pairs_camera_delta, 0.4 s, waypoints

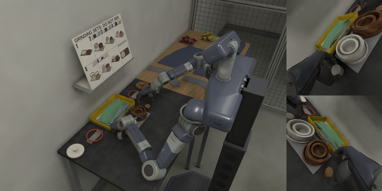R 16 45 1682, -1 78 63, -98 -13 14, 85, tips 15 -3 124, 24 97 125, 6 96 125, -10 40 66, -22 39 60. L -145 242 1511, -1 78 63, 58 51 -63, 32, tips 15 -21 124, 25 -68 125, 7 -69 125, -10 -42 56, -22 -42 51. Base. Camera 1170, 1 -78 -63

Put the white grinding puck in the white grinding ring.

R: position x=+14 y=+3 z=+23 rotation rx=+0.0 ry=-4.4 rz=-3.9 thumb thumb_x=+0 thumb_y=-1 thumb_z=+0 index index_x=+0 index_y=+0 index_z=+0 middle middle_x=+0 middle_y=-1 middle_z=+0 ring ring_x=+0 ring_y=+0 ring_z=+0 little little_x=+0 little_y=+0 little_z=+0 | L: position x=+0 y=+0 z=+0 grip=-15 thumb thumb_x=+5 thumb_y=-33 thumb_z=-11 index index_x=-3 index_y=+17 index_z=-5 middle middle_x=-1 middle_y=+16 middle_z=-6 ring ring_x=+0 ring_y=+0 ring_z=+0 little little_x=+0 little_y=+0 little_z=+0 | base forward=+0 left=+0 turn_left=+0.0
